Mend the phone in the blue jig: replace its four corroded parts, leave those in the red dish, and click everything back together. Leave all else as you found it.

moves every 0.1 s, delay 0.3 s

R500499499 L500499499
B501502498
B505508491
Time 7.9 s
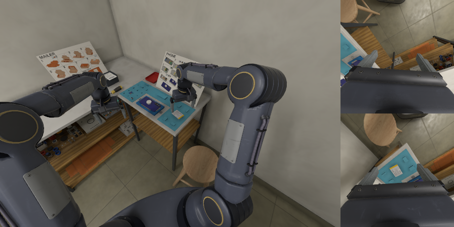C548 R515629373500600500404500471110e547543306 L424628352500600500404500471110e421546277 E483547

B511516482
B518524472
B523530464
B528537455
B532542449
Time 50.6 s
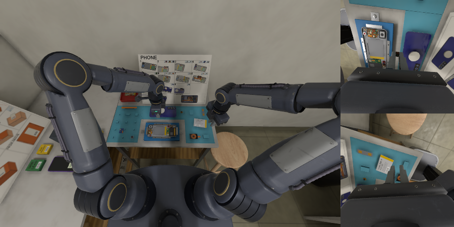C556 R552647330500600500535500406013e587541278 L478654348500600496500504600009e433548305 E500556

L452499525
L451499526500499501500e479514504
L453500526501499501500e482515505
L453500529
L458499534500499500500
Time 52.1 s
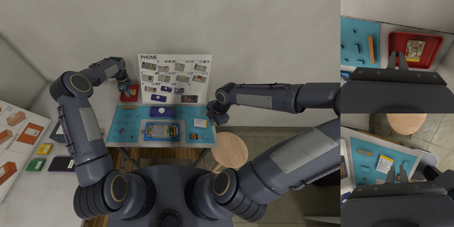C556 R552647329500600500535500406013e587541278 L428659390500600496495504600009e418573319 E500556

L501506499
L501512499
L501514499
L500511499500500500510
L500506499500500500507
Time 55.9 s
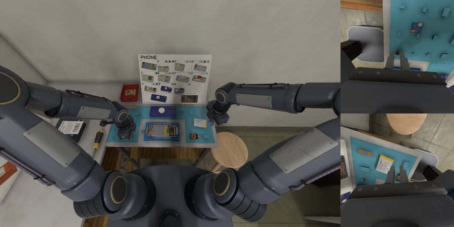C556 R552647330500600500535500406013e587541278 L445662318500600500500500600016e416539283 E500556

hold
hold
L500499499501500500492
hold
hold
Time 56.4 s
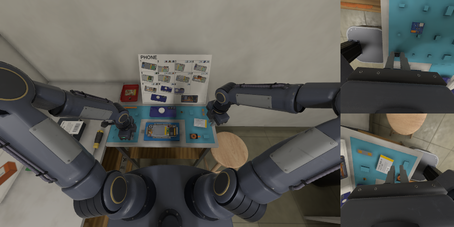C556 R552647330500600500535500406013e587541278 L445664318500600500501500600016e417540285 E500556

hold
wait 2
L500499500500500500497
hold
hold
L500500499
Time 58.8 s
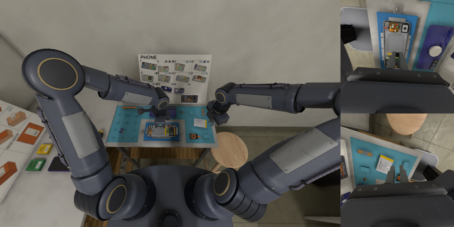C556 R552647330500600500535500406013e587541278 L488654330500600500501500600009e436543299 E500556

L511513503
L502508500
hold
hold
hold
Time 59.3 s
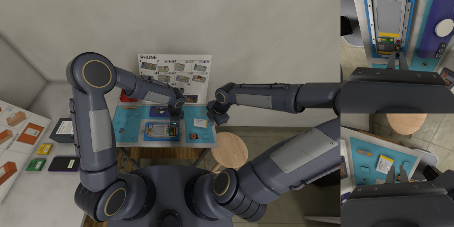C556 R552647329500600500535500406013e587541278 L503660334500600500501500600009e449550308 E500556

L498503499
L498507499
L498506499
L499503499500500500507
hold
hold
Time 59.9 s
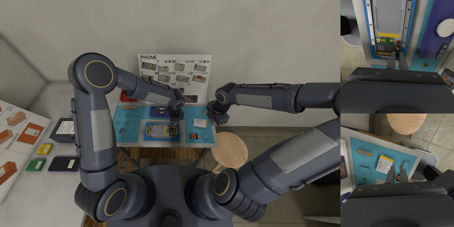C556 R552647330500600500535500406013e587541278 L503661334500600500501500600009e450550309 E500556

hold
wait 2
L500496500
L501494500500500500484
L501495499
hold
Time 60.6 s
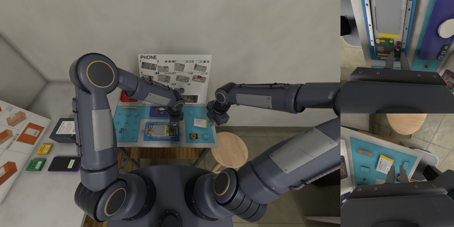C556 R552647330500600500535500406013e587541278 L503662334500600500501500600016e450551309 E500556

L499499499
hold
hold
hold
L499503499
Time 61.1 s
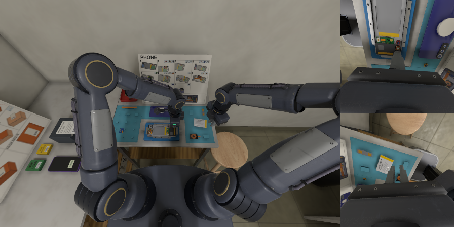C556 R552647330500600500535500406013e587541278 L504661334500600500501500600000e450550309 E500556

L499507499
L500509499
L500509500
R500500499 L500510500
hold
hold
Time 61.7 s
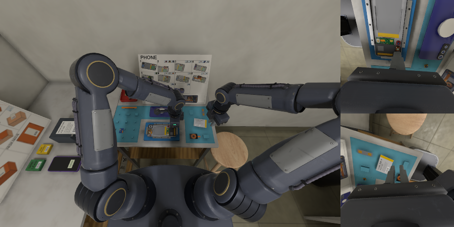C556 R552647330500600500535500406013e587541278 L503662334500600500501500600000e451551309 E500556

hold
L500506499
L500503499
L500499499
L500496499
hold
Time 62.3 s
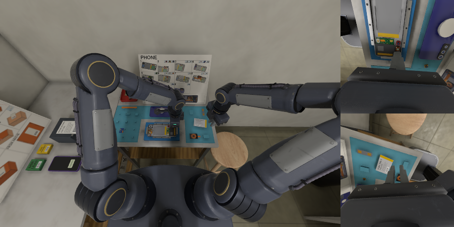C556 R552647330500600500535500406013e587541279 L504662334500600500501500600000e451551310 E500556

L499497499
L499501499
L499504500
L500506499
L500507499
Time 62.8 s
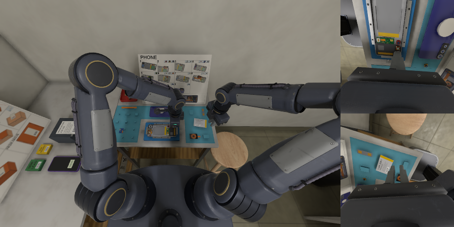C556 R552647329500600500535500406013e587541278 L503661334500600500501500600000e450550309 E500556

L500509500
L500511500
L500512500
hold
hold
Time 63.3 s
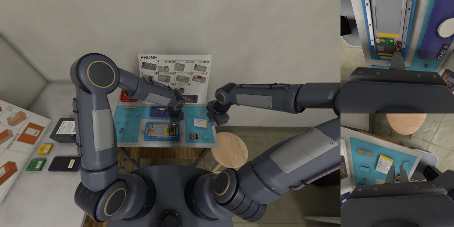C556 R552647330500600500535500406013e587541278 L504662334500600501501499600000e451551310 E500556

L500508499
L501504499
L500504500
hold
L499504500
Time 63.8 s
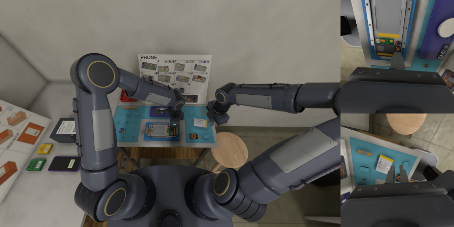C556 R552647330500600500535500406013e587541279 L503662334500600500501500600000e451551310 E500556

hold
L499504499
L500503499
L500500499
L500496499
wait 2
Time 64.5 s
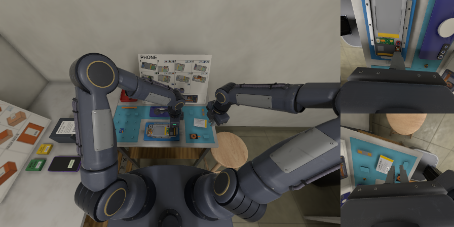C556 R552647330500600500535500406013e587541278 L503662334500600500501500600000e451551309 E500556

L499502499
L499505500
L499507500
L500508500
L500511500
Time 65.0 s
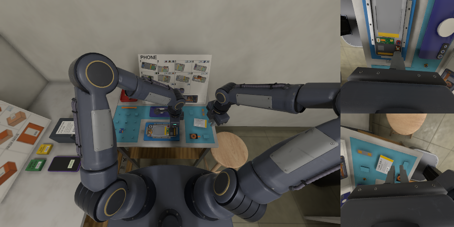C556 R552647329500600500535500406013e587541278 L503662334500600500501500600000e450550309 E500556

L500514500
hold
hold
L500509500
L501505500
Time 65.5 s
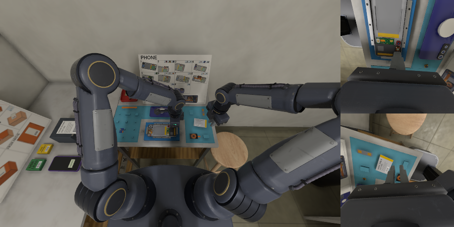C556 R552647330500600500535500406013e587541279 L504662335500600501501499600000e451551310 E500556

L500504500
L500504501
L499504500
hold
L499504499
L500503499
L500500499
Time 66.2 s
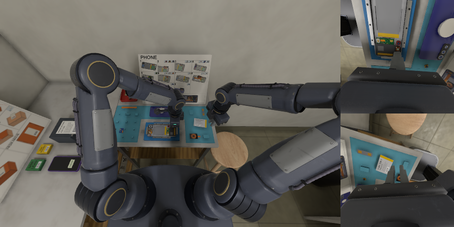C556 R552647330500600500535500406013e587541278 L503662334500600500501500600000e451551310 E500556

L500496500
hold
hold
L499502499
L499506499
L499508499
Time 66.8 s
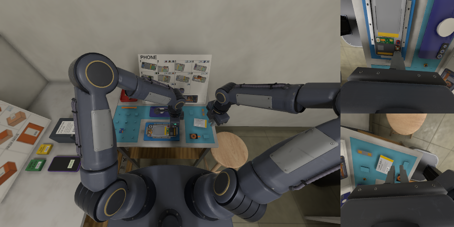C556 R552647329500600500535500406013e587541278 L503661334500600500501500600000e450550309 E500556

L500510499
L500513499
L500516499
hold
hold
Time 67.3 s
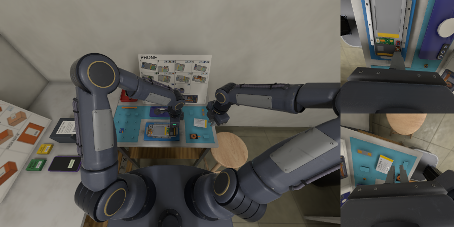C556 R552647330500600500535500406013e587541278 L504662335500600501501499600000e451551310 E500556

L499510499
L499504499499500500516
L500497499
L500492499
L500491499
hold
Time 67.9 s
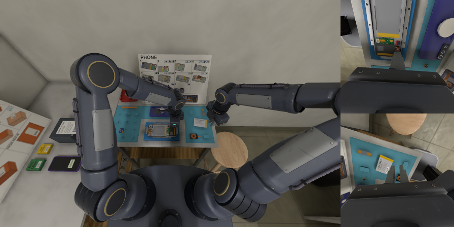C556 R552647330500600500535500407013e587541278 L503662334500600500501500600000e451551309 E500556

hold
hold
hold
hold
L499497499500497500500
L499495499500495500500
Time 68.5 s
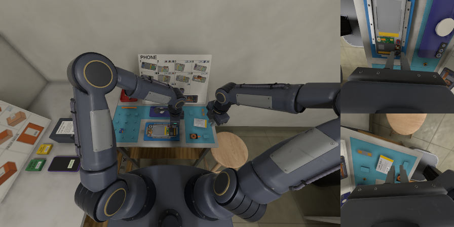C556 R552647329500600500535500406013e587541278 L503660334500600500501500600016e450550308 E500556

L499497500500495499500
L499502500501496500500
hold
L500501499500499500500
L500500499
hold
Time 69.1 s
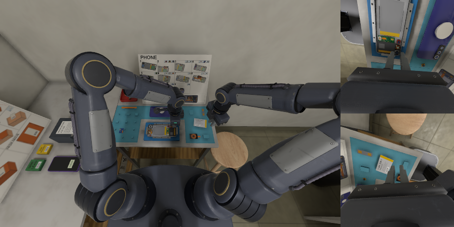C556 R552647329500600500535500406013e587541278 L503659334500600500495500600016e450549307 E500556

L500501499
L499505499
L499509499
L499508499
hold
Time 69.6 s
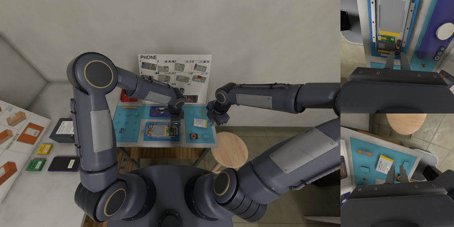C556 R552647329500600500535500406013e587541278 L504660334500600500494500600016e450549308 E500556

hold
hold
L500499499500500500491
hold
hold
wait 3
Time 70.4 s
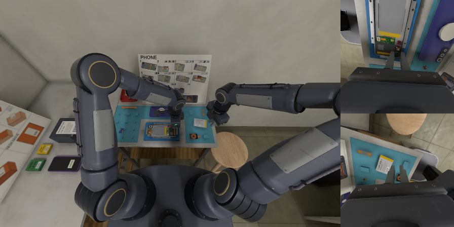C556 R552647329500600500535500406013e587541278 L504662334500600500494500600016e452550309 E500556

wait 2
L499493499500501500500
L499487499500503500500
L499491499500505500500
L499499499500505500500
L500503500500504500500
hold
